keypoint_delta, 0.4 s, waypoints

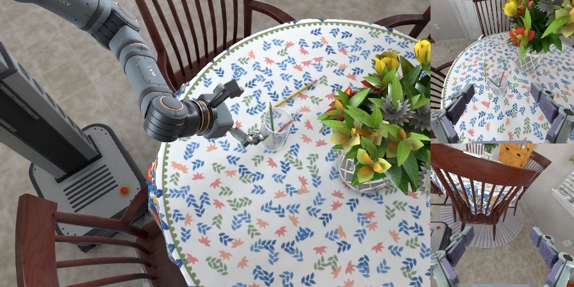R -539 734 -225, 85 48 21, 37 -26 -89, 106. L 63 709 359, 73 59 34, 42 0 -91, 106. Camera 997, -3 93 38, 100 3 0

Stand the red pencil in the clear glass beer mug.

done
